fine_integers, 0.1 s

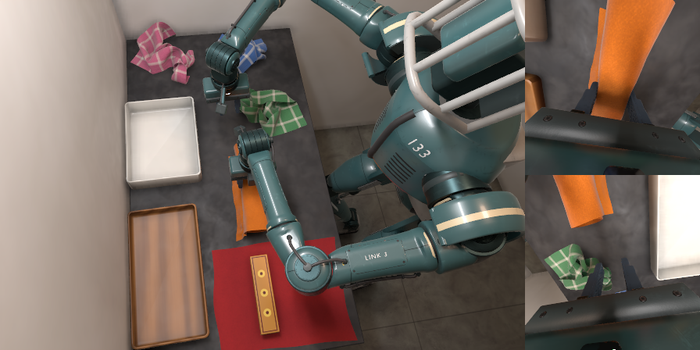R 450 -250 127, -6 -1 -100, 100 1 -6, 33. L 415 -55 64, -1 0 -100, -100 -1 1, 49. Camera 511 372 1063, -12 -40 -91, -99 15 6
44964,-24980,12734,-21919,-22041,763,3257,41472,-5497,6412,22273,-22135,-91,4856

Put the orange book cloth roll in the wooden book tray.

44957,-24972,12737,-21920,-22042,765,3307,42414,-3995,6812,22278,-22135,-71,3861
